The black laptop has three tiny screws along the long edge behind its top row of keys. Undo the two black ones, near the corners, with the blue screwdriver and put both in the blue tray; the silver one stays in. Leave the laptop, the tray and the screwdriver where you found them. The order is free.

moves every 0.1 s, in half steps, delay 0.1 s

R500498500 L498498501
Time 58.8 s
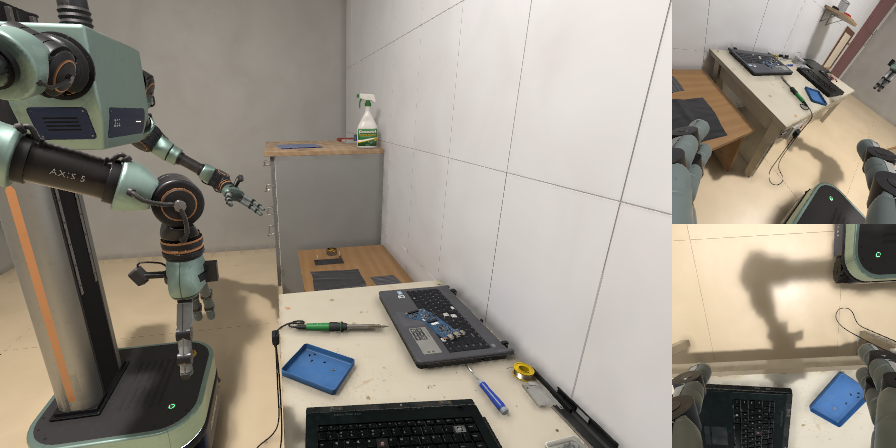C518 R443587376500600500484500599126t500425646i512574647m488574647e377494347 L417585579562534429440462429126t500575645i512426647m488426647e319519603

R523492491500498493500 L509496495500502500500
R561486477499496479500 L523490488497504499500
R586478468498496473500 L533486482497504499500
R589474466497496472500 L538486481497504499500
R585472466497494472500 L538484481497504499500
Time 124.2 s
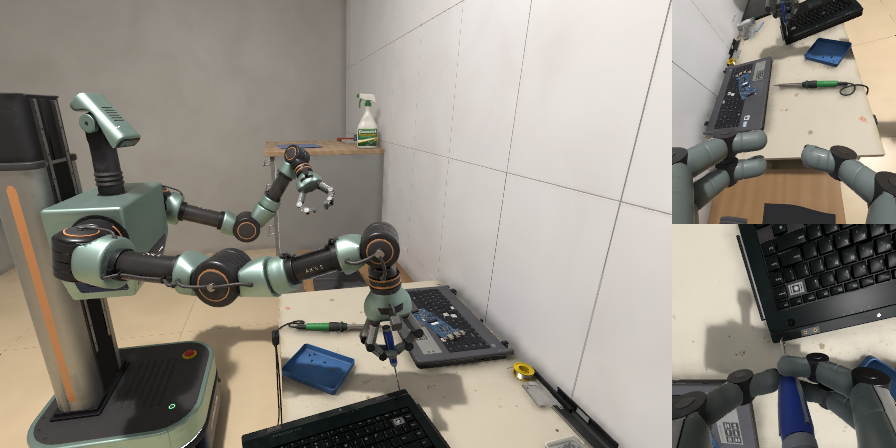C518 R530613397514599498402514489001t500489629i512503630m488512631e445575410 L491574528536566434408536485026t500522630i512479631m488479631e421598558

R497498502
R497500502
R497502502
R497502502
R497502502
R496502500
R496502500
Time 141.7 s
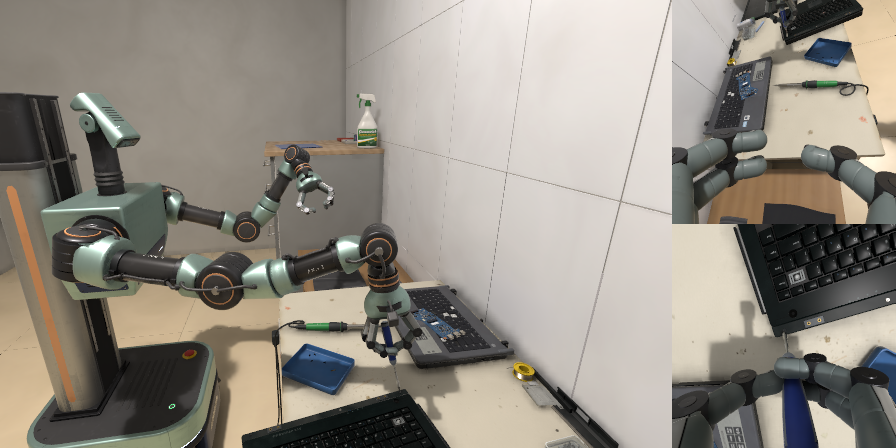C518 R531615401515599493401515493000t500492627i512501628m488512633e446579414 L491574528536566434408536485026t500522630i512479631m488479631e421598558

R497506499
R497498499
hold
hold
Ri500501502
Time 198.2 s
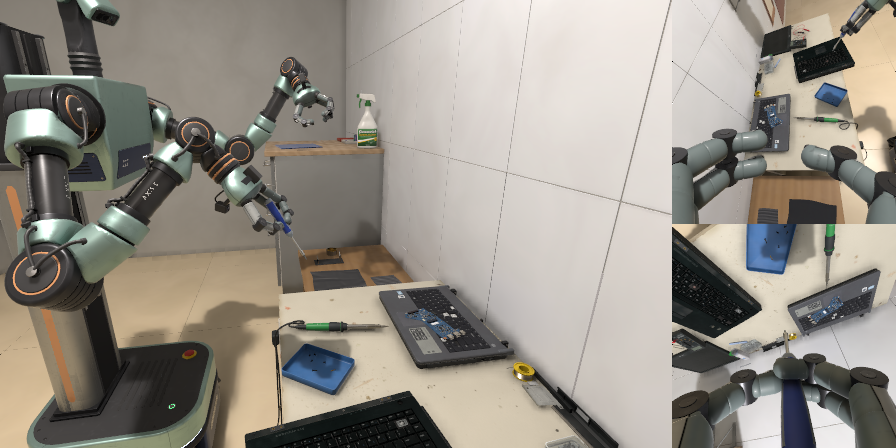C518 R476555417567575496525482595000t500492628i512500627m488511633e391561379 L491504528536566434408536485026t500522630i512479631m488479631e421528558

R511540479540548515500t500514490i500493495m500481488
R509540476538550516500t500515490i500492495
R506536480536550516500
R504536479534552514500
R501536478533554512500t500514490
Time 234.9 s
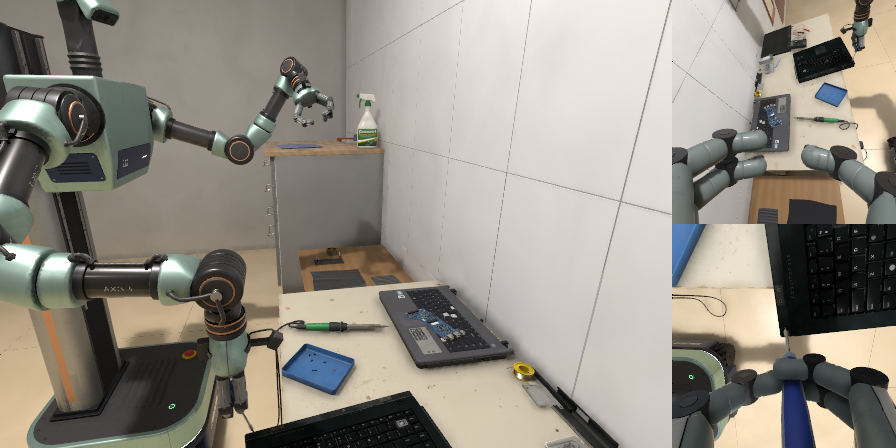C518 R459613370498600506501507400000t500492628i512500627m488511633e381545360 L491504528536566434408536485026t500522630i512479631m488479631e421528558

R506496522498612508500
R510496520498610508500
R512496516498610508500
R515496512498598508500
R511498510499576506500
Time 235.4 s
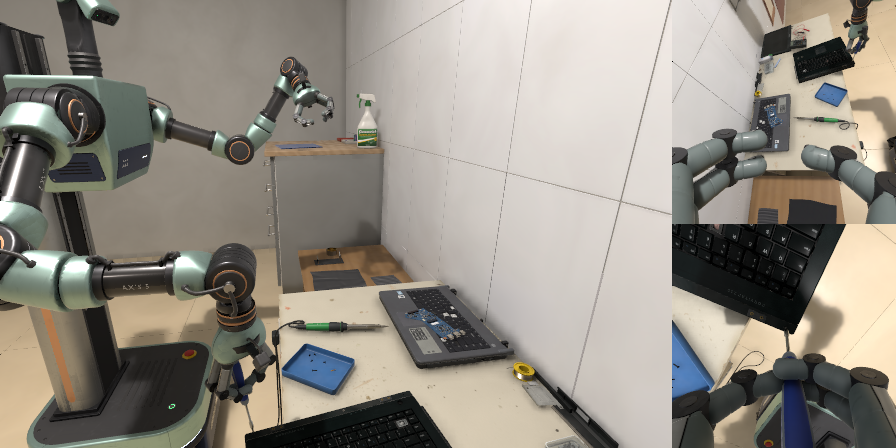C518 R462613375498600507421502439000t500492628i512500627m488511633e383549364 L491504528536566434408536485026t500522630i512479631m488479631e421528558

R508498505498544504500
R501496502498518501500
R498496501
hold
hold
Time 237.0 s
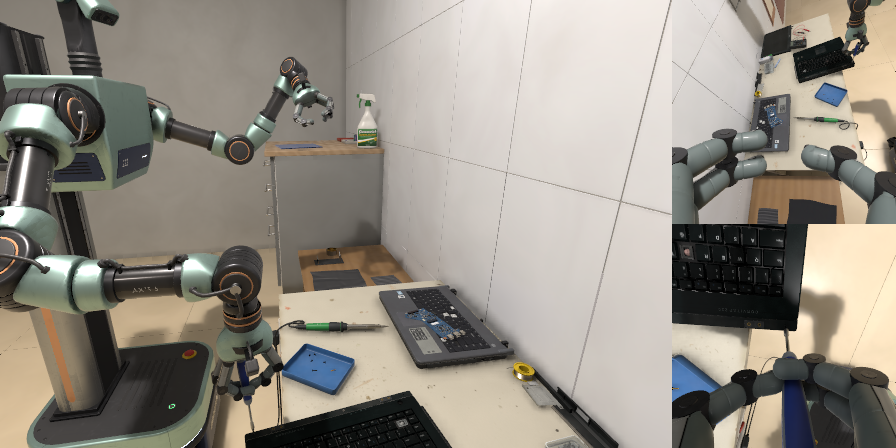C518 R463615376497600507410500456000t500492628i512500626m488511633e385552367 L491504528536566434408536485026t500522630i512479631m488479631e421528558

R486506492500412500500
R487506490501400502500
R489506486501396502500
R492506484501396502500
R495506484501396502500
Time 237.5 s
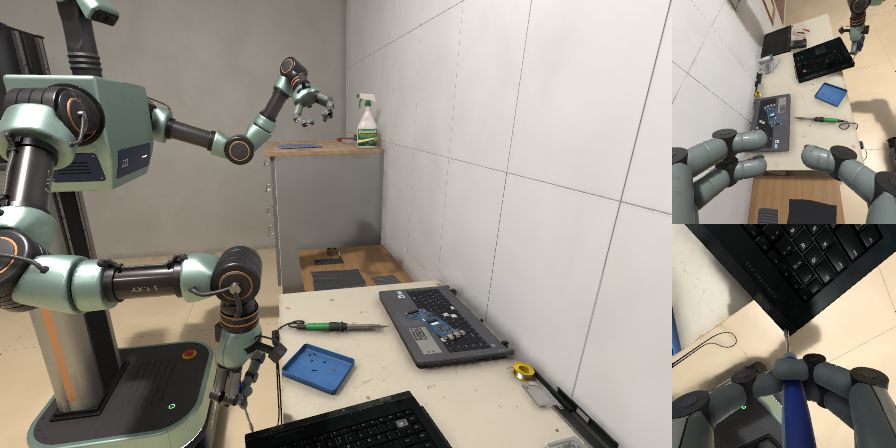C518 R460615373493600502483500401000t500492627i512500626m488511633e385552367 L491504528536566434408536485026t500522630i512479631m488479631e421528558

R498506485501396502500
R499506484501396502500
R503506486501398502500
R504506488500396500500
R506506491500396500500
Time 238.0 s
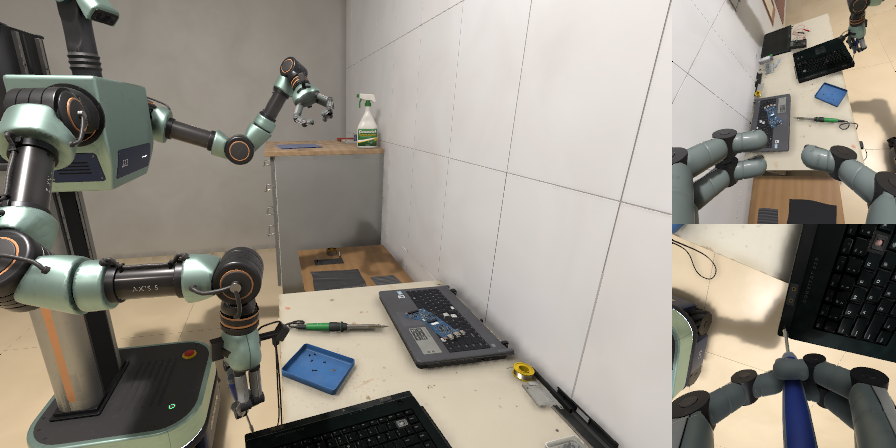C518 R461615369493600496563501422000t500492627i512500626m488511633e386552367 L491504528536566434408536485026t500522630i512479631m488479631e421528558

R509506492501394502500
R513506494501396502500
R512506497500396500500
R512506500500396500500
R511506503501396502500
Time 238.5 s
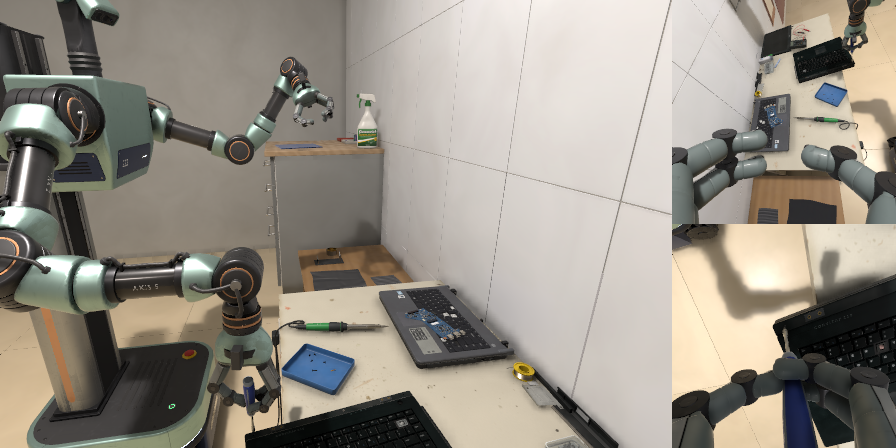C518 R465615367500600492599501516000t500492627i512500626m488511633e385552367 L491504528536566434408536485026t500522630i512479631m488479631e421528558

R510506505501396502500
R511506510500394500500
R507506512500396500500i500492496m500480487
R506506513501396502500
R504506514501396502500
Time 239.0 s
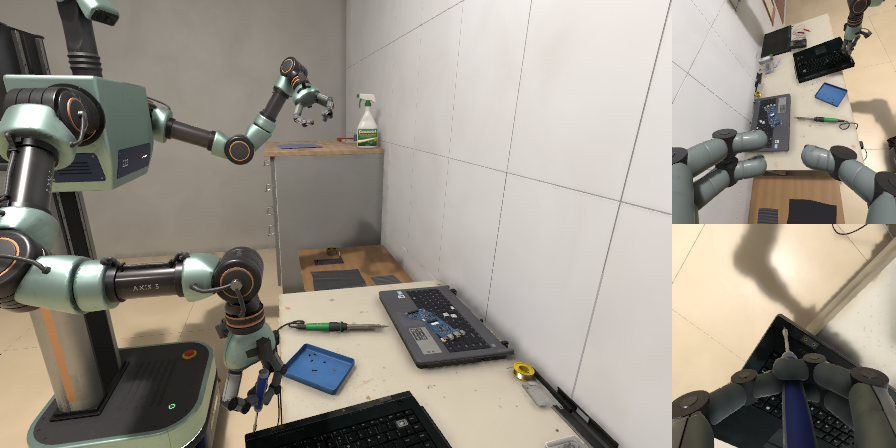C518 R468615369505600494552502585000t500492627i512500626m488511633e385552367 L491504528536566434408536485026t500522630i512479631m488479631e421528558

R501506513503396501500
R497506514503398501500
R493506516500396500500
R492506517500396500500
R491506515501394502500
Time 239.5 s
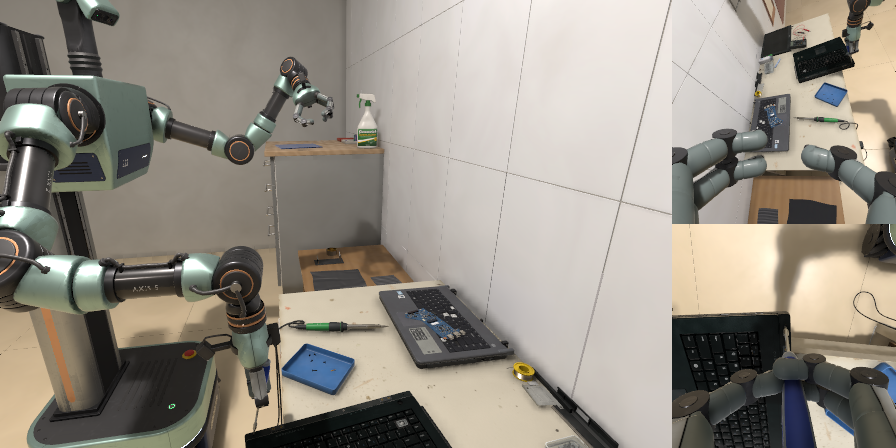C518 R469615373507600501460502592000t500492628i512500626m488511633e385552367 L491504528536566434408536485026t500522630i512479631m488479631e421528558

R487506513501394502500
R485506509503394501500
R484506505503406501500
R484506505500424500500
R488506503500450500500
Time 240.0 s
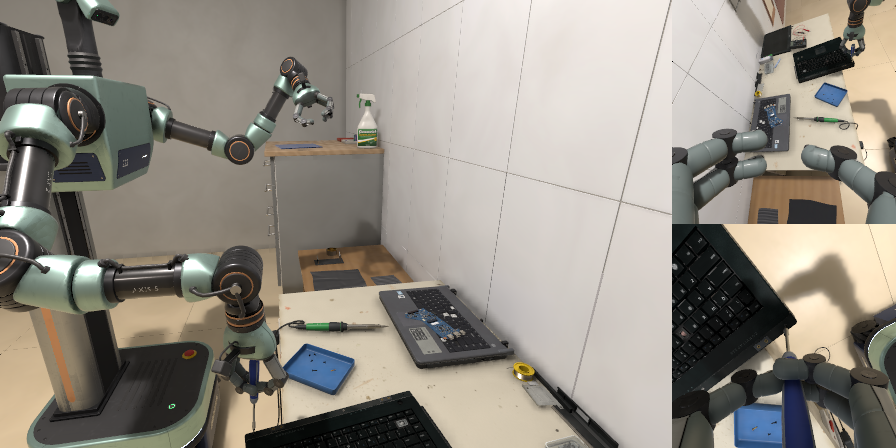C518 R466615376502600506402501519000t500492628i512500626m488511633e385552367 L491504528536566434408536485026t500522630i512479631m488479631e421528558

hold
R496506498501494502500
hold
hold
hold
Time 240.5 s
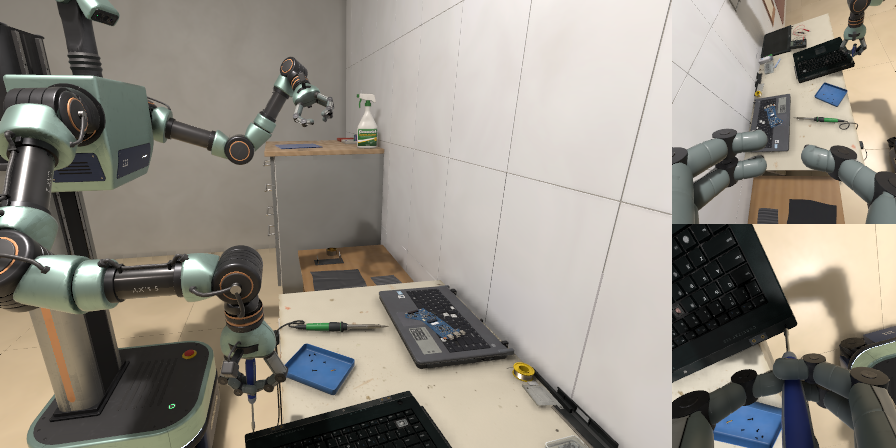C518 R465615376501600507400501510000t500492628i512500626m488511633e385552367 L491504528536566434408536485026t500522630i512479631m488479631e421528558

R496502500
R496498500
R498492501
R499488503500504500500
R506488501501524502500
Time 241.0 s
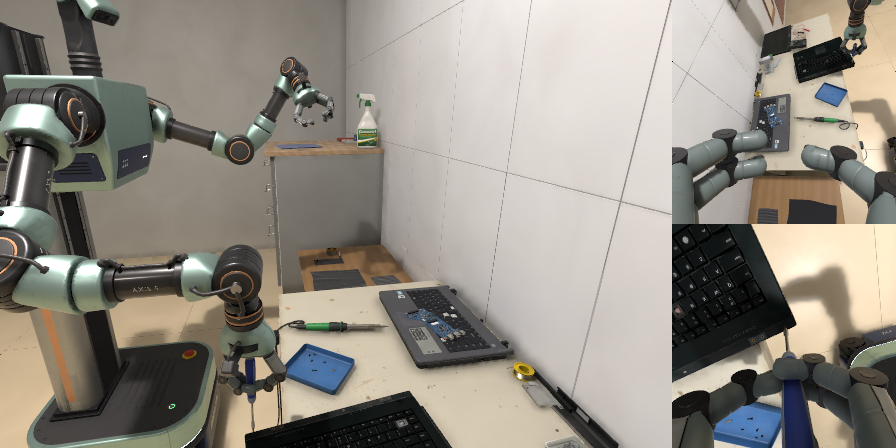C518 R465614376501600507401500511000t500492628i512500627m488511634e385551367 L491504528536566434408536485026t500522630i512479631m488479631e421528558

R510494496502548503500
R513498494500576504500
R515498491500598507500
R515498486501608509500
R513498483500612507500
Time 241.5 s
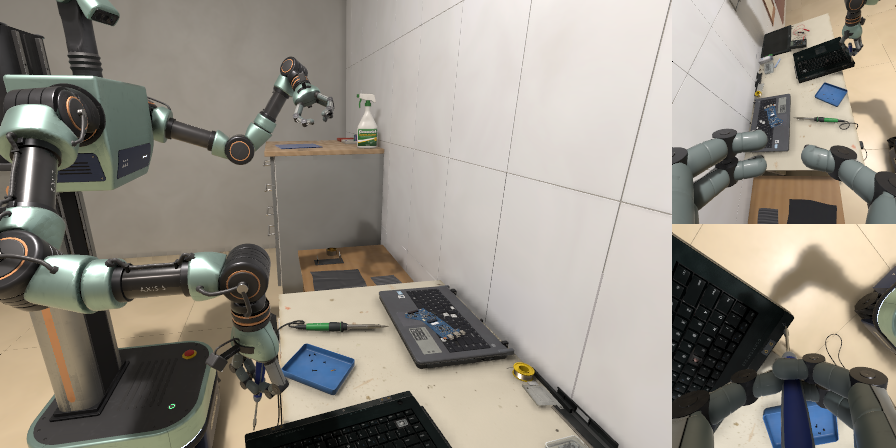C518 R469613374500600507433495574000t500492628i512500627m488511634e389552369 L491504528536566434408536485026t500522630i512479631m488479631e421528558

R506498480500612507500
R504498479500612507500
R498498478500610507500
R495498477501612509500
R489498479501612509500
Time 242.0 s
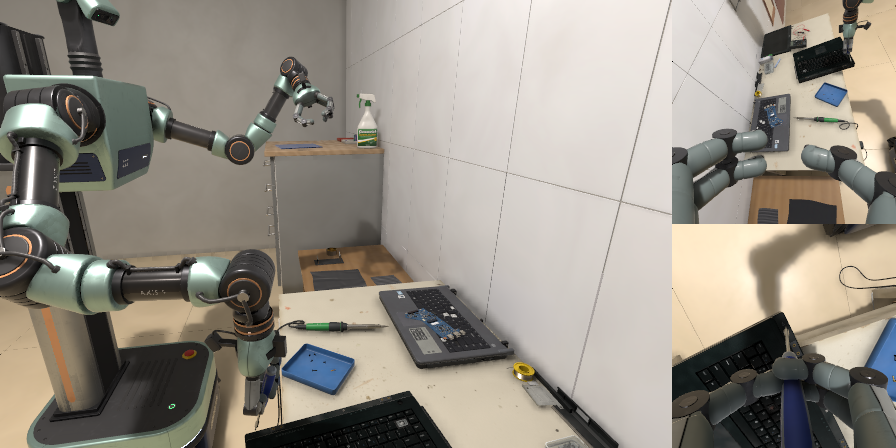C518 R470614369501600507520493598000t500492628i512500627m488511634e390551368 L491504528536566434408536485026t500522630i512479631m488479631e421528558

R485498483500612507500
R480498487498612508500
R480498491500608507500
R480498494501610509500
R477496498501608509500
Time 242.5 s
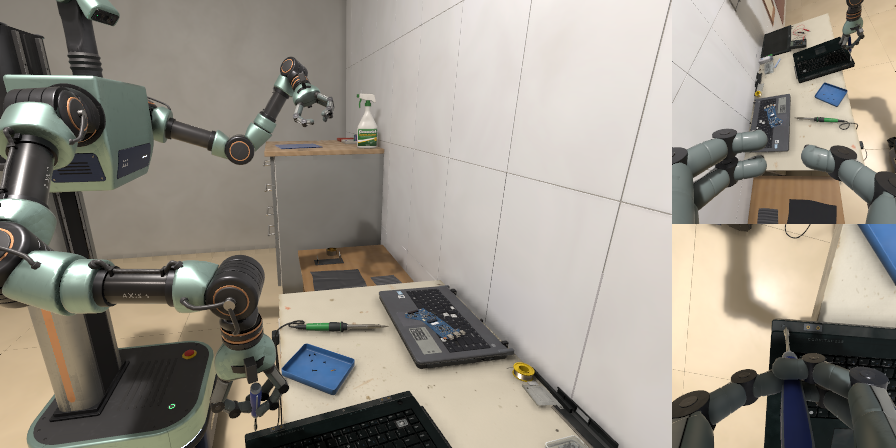C518 R466614365500600507597499523000t500492628i512500627m488511634e387547364 L491504528536566434408536485026t500522630i512479631m488479631e421528558

R476496503500608507500
R476496507498606508500
R479496511498606508500
R481496514500606507500
R484496517500606507500
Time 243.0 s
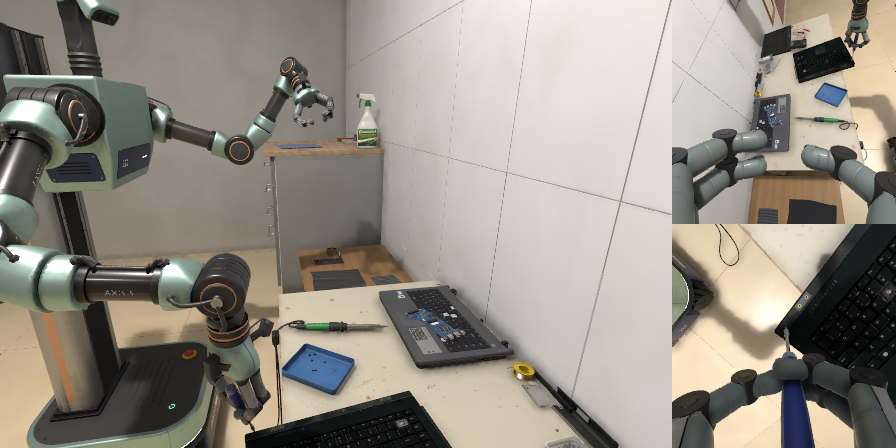C518 R461614366499600507579505438000t500492628i512500627m488511634e383544360 L491504528536566434408536485026t500522630i512479631m488479631e421528558

R490496518501606509500
R494494520499606510500
R496494524498608508500
R500496523498610508500
R505496523498610508500
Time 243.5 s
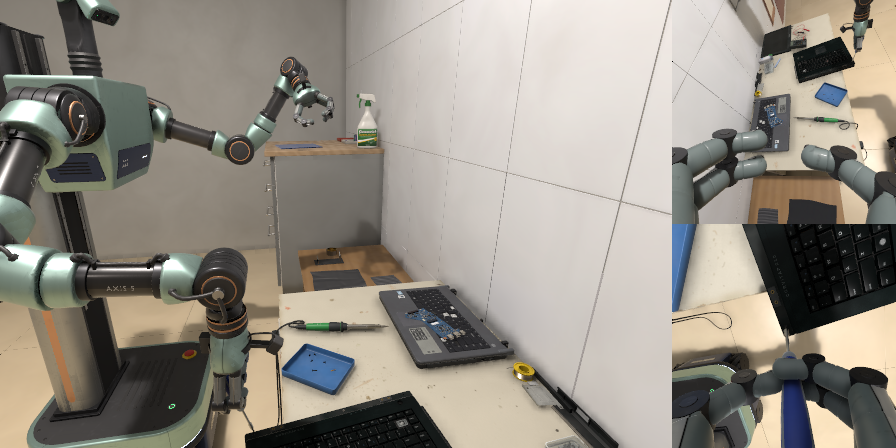C518 R459613372498600507480507402000t500492628i512500627m488511634e381545361 L491504528536566434408536485026t500522630i512479631m488479631e421528558

R511496521498612508500
R512496516498610508500
R515496512498598508500
R511496510497576507500
R507498507498546504500
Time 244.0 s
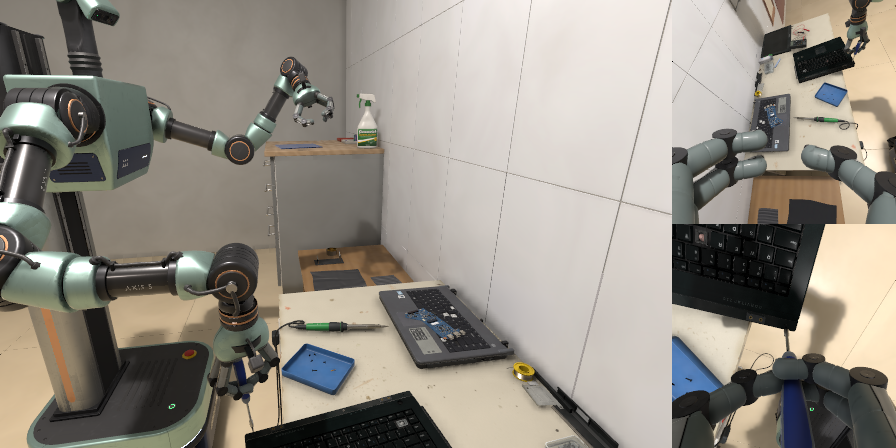C518 R463613376498600508413502451000t500492628i512500627m488511634e384549365 L491504528536566434408536485026t500522630i512479631m488479631e421528558

R502498503498518501500
R500496500500504500500
R497496499
hold
hold
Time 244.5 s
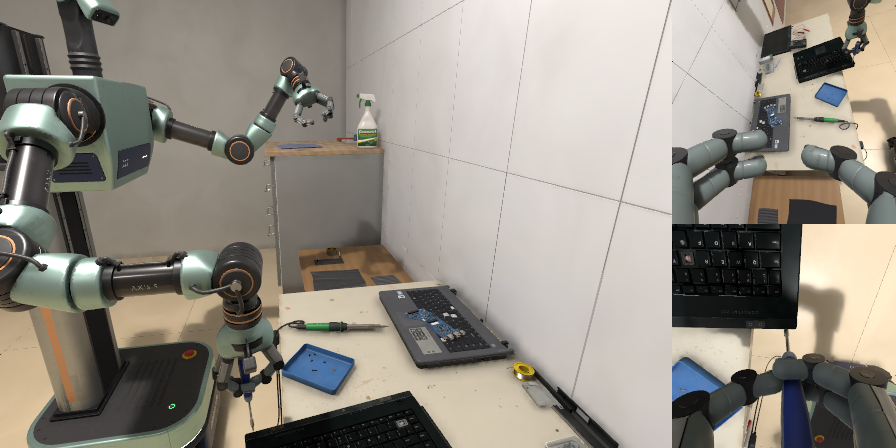C518 R463613376498600507407500464000t500492628i512500627m488511634e385551366 L491504528536566434408536485026t500522630i512479631m488479631e421528558

hold
R498500501
R500502500
R500502500
R498504501
R496506500
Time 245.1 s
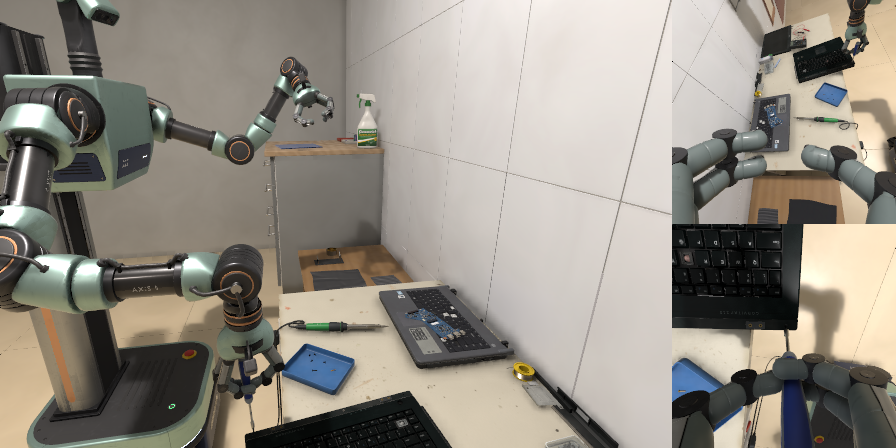C518 R464614376498600508407500464000t500492628i512500627m488511634e385551367 L491504528536566434408536485026t500522630i512479631m488479631e421528558

R494506499
R494506499
R494506499500496500500
R493506497500476500500
R491506496500450500500
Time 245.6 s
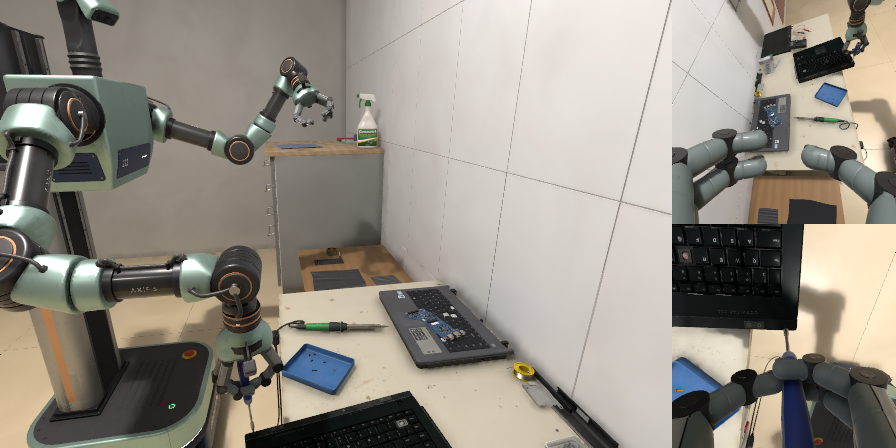C518 R463615376498600507410501456000t500492628i512500627m488511633e385551367 L491504529536566434408536485026t500522630i512479631m488479631e421528558

R486506492500424500500
R487506490501404502500
R489506486501396502500
R489506486500396500500
R492506484500398500500
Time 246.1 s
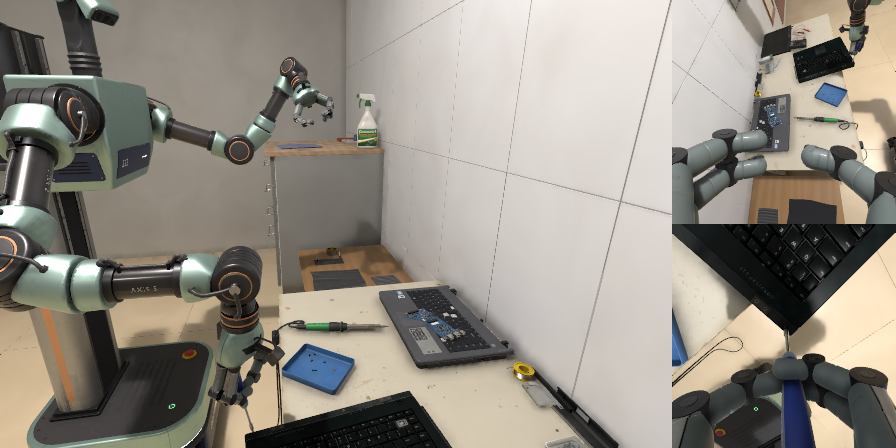C518 R460615374493600504463501407000t500492628i512500627m488511633e385551367 L491504529536566434408536485026t500522630i512479631m488479631e421528558

R495506484500396500500
R499506484500396500500
R502506485500396500500
R505506485500396500500
R507506489500396500500
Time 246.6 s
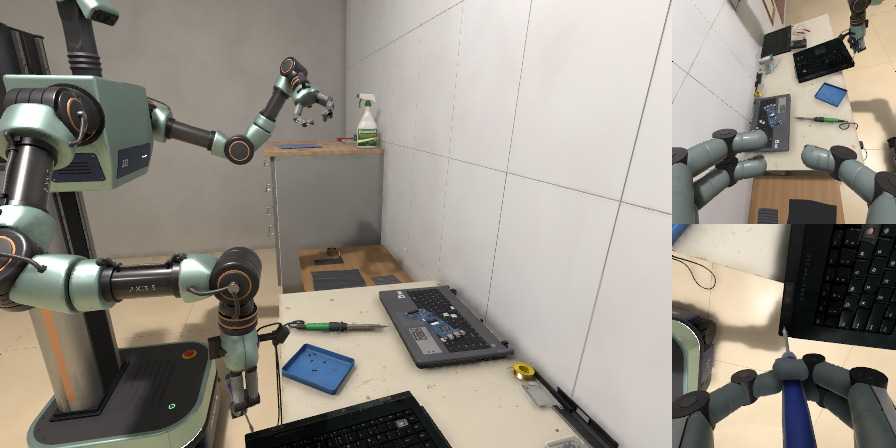C518 R460615369494600496561501421000t500492628i512500627m488511633e385551366 L491504528536566434408536485026t500522630i512479631m488479631e421528558

R510506489500394500500
R512506493500394500500
R511506495500396500500
R511506498500398500500
R513506502500396500500
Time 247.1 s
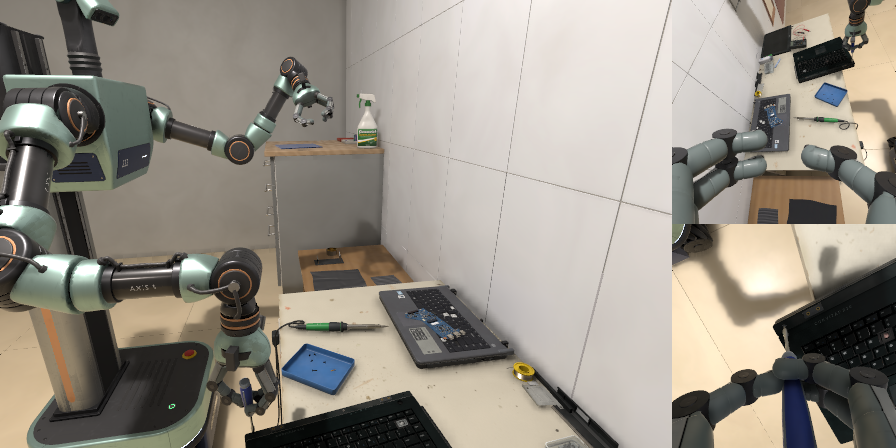C518 R464615367499600493600501496000t500492628i512500627m488511633e385551366 L491504528536566434408536485026t500522630i512479631m488479631e421528558

R512506504500396500500
R511506507500396500500
R511506510500394500500
R508506514500394500500
R505506516500396500500
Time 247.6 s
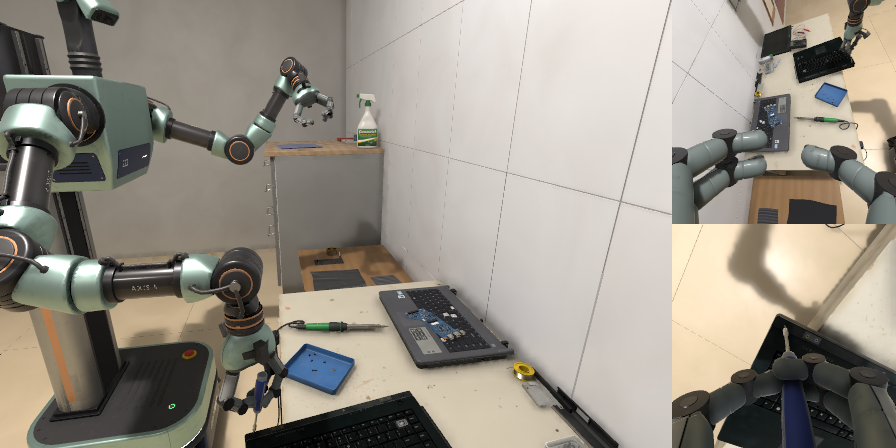C518 R468615368505600495561501579000t500492628i512500626m488511633e385552367 L491504528536566434408536485026t500522630i512479631m488479631e421528558

R501506516500398500500t500515490
R499506517500396500500
R498506515501394502500
R495506515503394501500
R492504514502396499500
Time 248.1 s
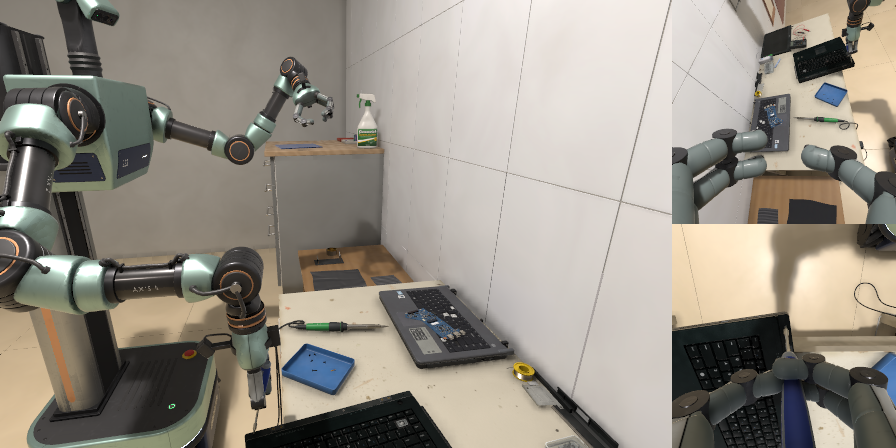C518 R469615373507600501470501595000t500492628i512500627m488511634e385552367 L491504528536566434408536485026t500522630i512479631m488479631e421528558

R488504515500398500500
R486502511500398500500
R485502509502398499500
R484502505502414499500
R486502504500432500500
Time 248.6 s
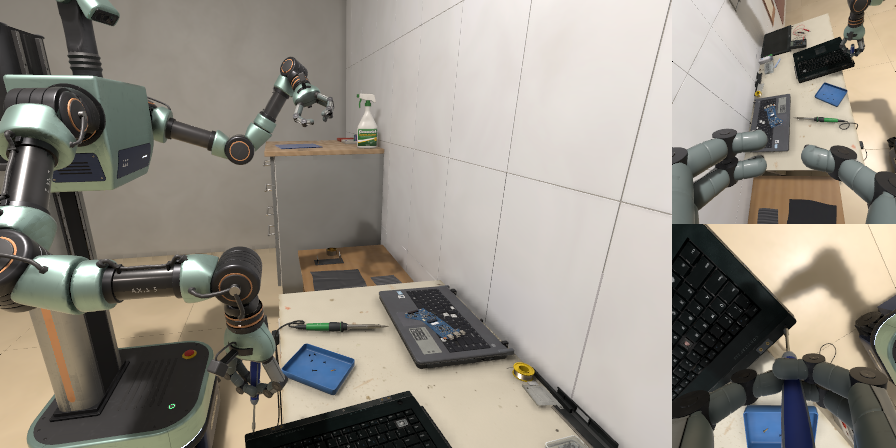C518 R466615376503600507404501527000t500492628i512500627m488511634e385551366 L491504528536566434408536485026t500522630i512479631m488479631e421528558

R491502501500462500500
hold
hold
hold
R499502498504502502500
R499500494508506502500
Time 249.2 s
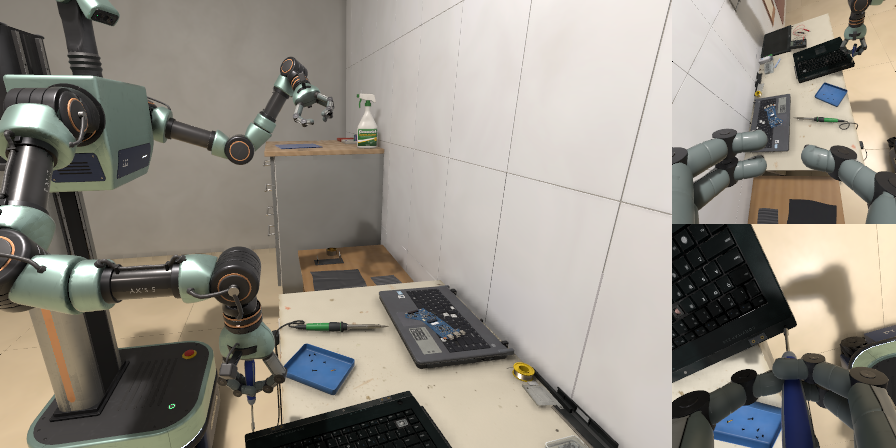C518 R465615376502600508401501510000t500492628i512500627m488511634e385551366 L491504528536566434408536485026t500522630i512479631m488479631e421528558

R500500488513508502500
R502500487514510503500
R500500488514510503500
R500500488514510503500
R499500487515510502500
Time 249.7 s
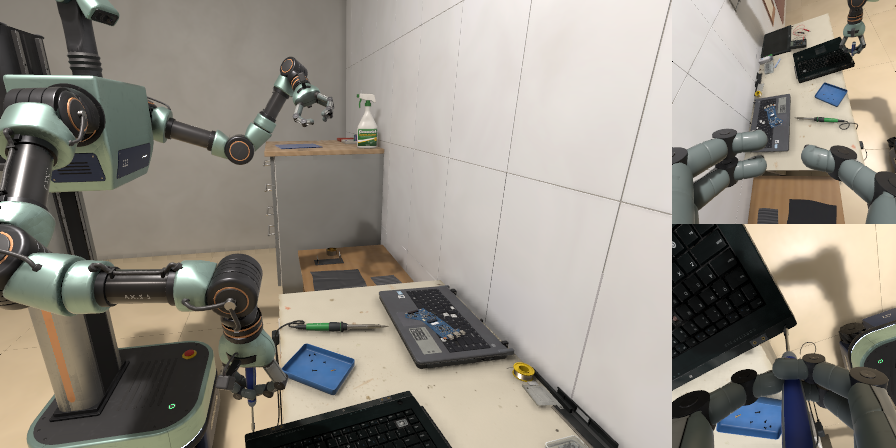C518 R466615374500598519402497517000t500492628i512500627m488511634e386548364 L491504528536566434408536485026t500522630i512479631m488479631e421528558

R498500489514510501500
R498500492510508501500
hold
hold
hold
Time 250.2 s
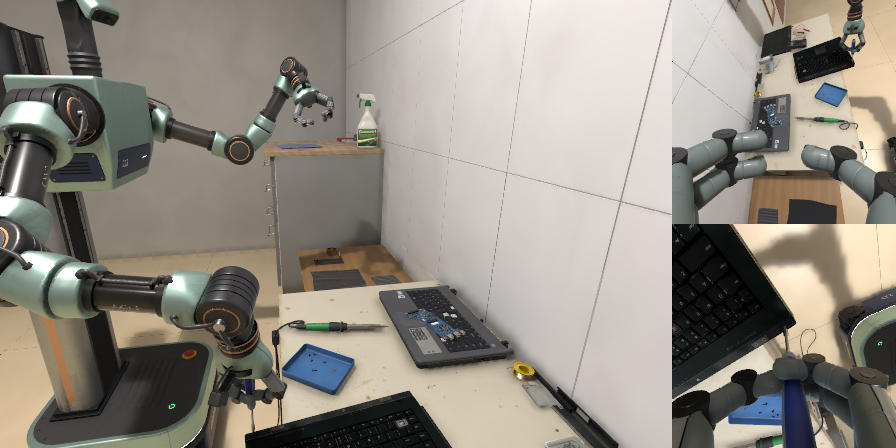C518 R466614372501596527403495523000t500492628i512500627m488511634e387547363 L491504528536566434408536485026t500522630i512479631m488479631e421528558

R500496500
R500494500
R501490502
R498486501
R498482501
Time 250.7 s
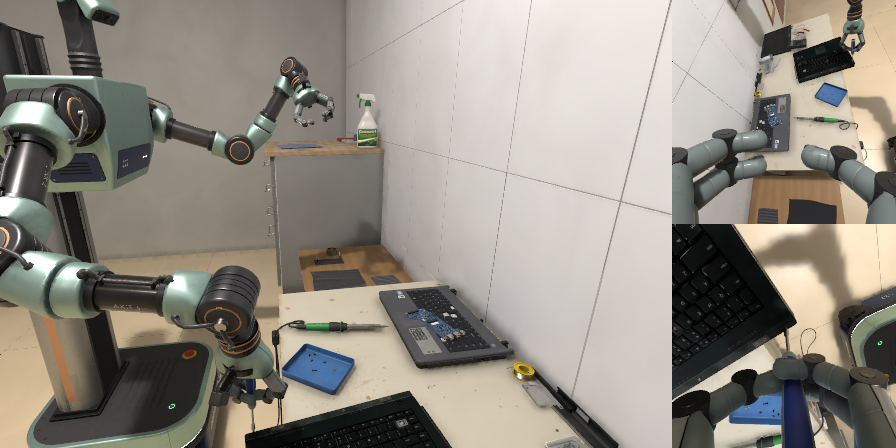C518 R466614372501596527403494523000t500492628i512500627m488511634e387547363 L491504528536566434408536485026t500522630i512479631m488479631e421528558

R497482502
R497478502
R498474501
R498480501
hold
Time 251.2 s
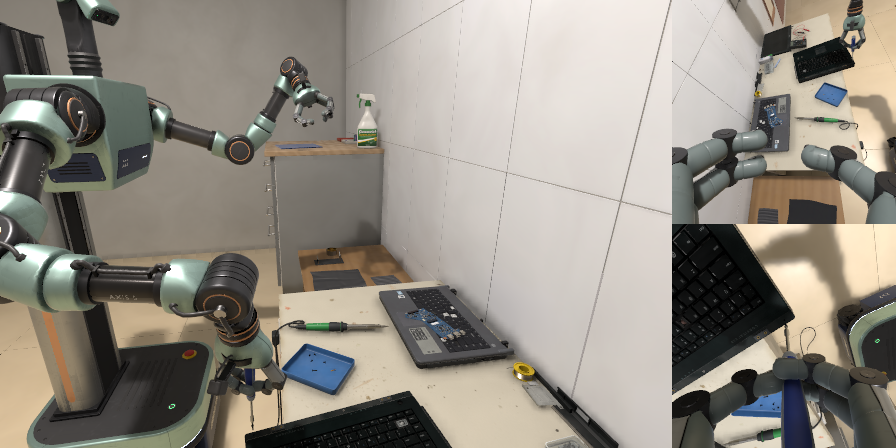C518 R466608372501596527403495523000t500492628i512500627m488511634e386543361 L491504528536566434408536485026t500522630i512479631m488479631e421528558

hold
hold
R511492507504508495500
R524486516505518490500
R534482528505524485500
R537482541506526482500
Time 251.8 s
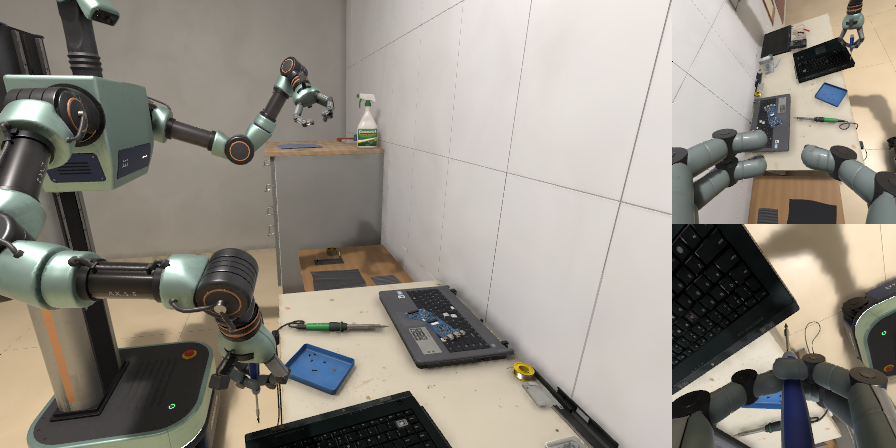C518 R469607373506596529404497529000t500492628i512500627m488511634e386543360 L491504528536566434408536485026t500522630i512479631m488479631e421528558

R537484552506528482500
R533486557506528482500
R530492564506528482500
R524498565507528481500
R520504567507528481500
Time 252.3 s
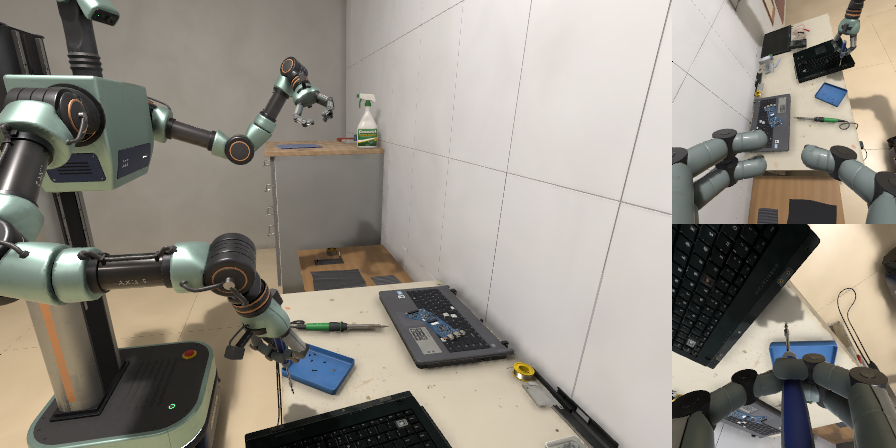C518 R480604387528592529415509552000t500492628i512500627m488511634e384546362 L491504528536566434408536485026t500522630i512479631m488479631e421528558

R515510566506528482500
R510518566506528482500
R506524560506528482500
R500530557505528481500
R498532546506526482500
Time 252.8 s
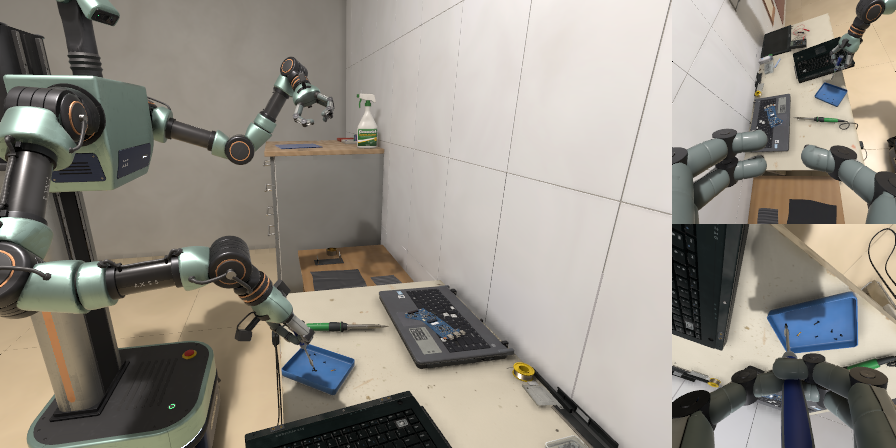C518 R485608404550584524434518573000t500492628i512500627m488511634e378559372 L491504528536566434408536485026t500522630i512479631m488479631e421528558

R496536540505524485500
R498534532504518488500
R499532524502510492500
R501524516
R500512507
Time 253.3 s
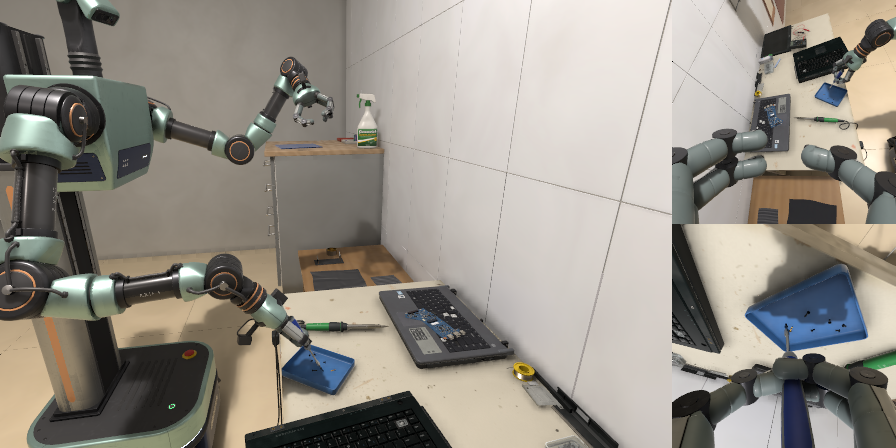C518 R485618414563576516452523585000t500492628i512500627m488511634e370571389 L491504528536566434408536485026t500522630i512479631m488479631e421528558

R499502503
hold
hold
hold
R497502499
R497506499
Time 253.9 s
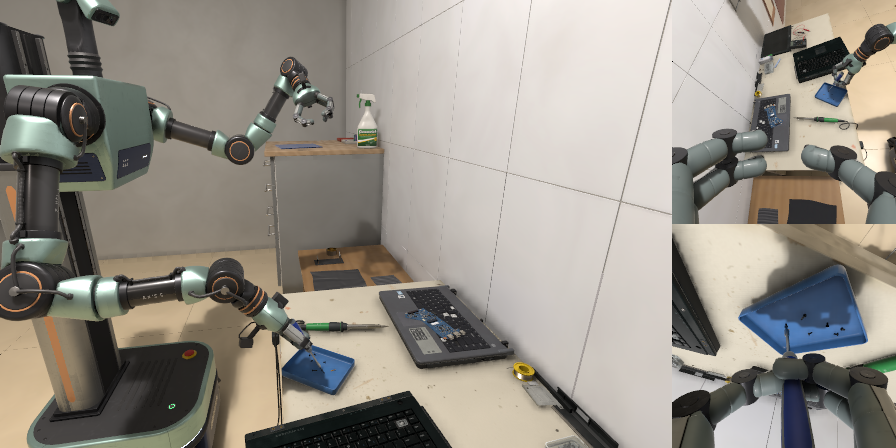C518 R485620415563576516452523585000t500492628i512500627m488511634e370571389 L491504528536566434408536485026t500522630i512479631m488479631e421528558

R496508500
R493506500
R490506499
R488506500
R500498500500500500500
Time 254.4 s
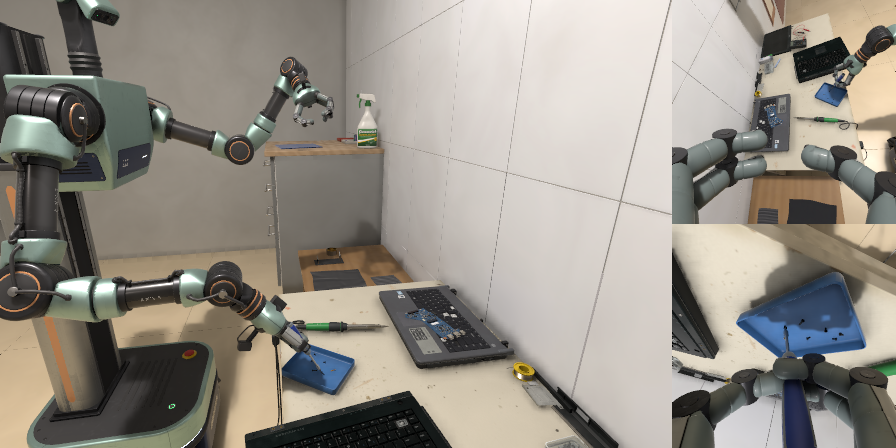C518 R484622415564575516452523585000t500492628i512500627m488511634e369571390 L491504528536566434408536485026t500522630i512479631m488479631e421528558

hold
hold
hold
hold
hold
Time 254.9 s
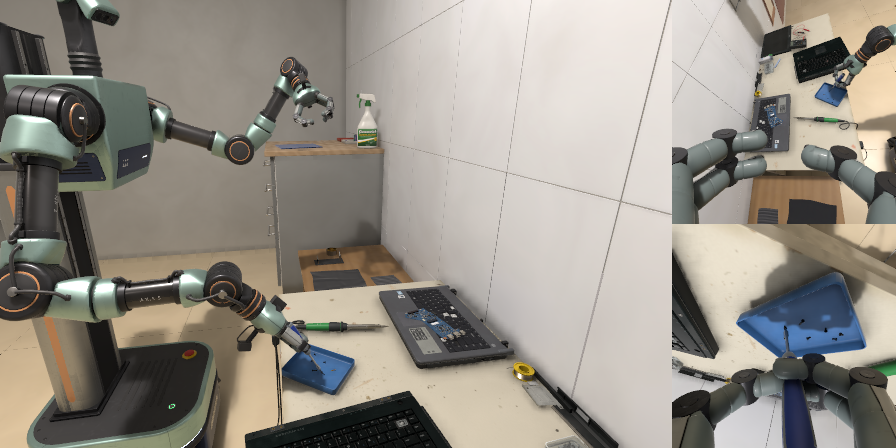C518 R484621415564575516452523585000t500492628i512500627m488511634e369571390 L491504528536566434408536485026t500522630i512479631m488479631e421528558

R496500500
R491502501
R487504501
R484504501
R484502501
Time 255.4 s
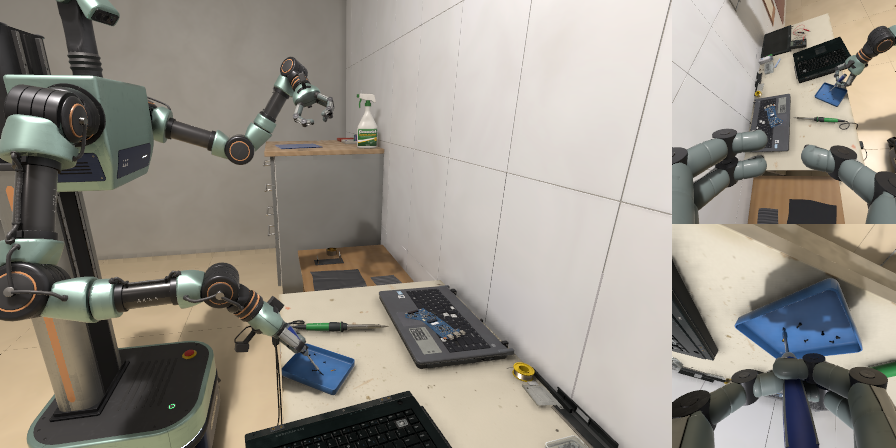C518 R483622415564575516452523585000t500492628i512500627m488511634e368571389 L491504528536566434408536485026t500522630i512479631m488479631e421528558

R485500502
R489500502
hold
hold
R497502499
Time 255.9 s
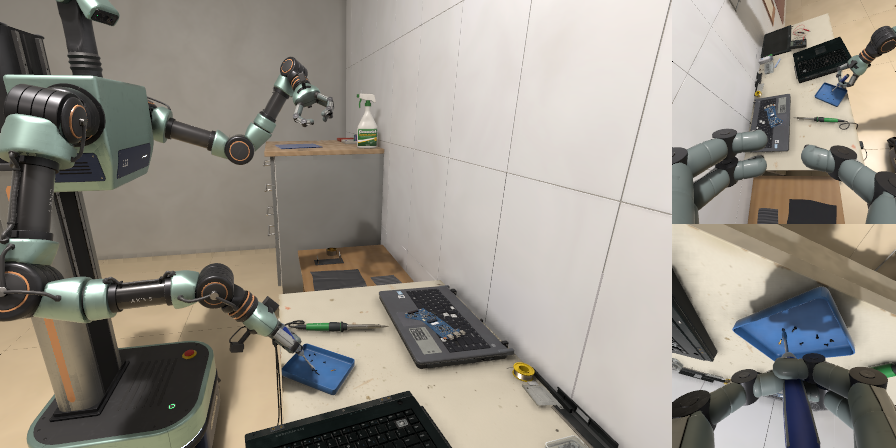C518 R480622415564575516452523585000t500492628i512500627m488511634e365571389 L491504528536566434408536485026t500522630i512479631m488479631e421528558

R496506500
R494504501
R494502501
hold
R497500499
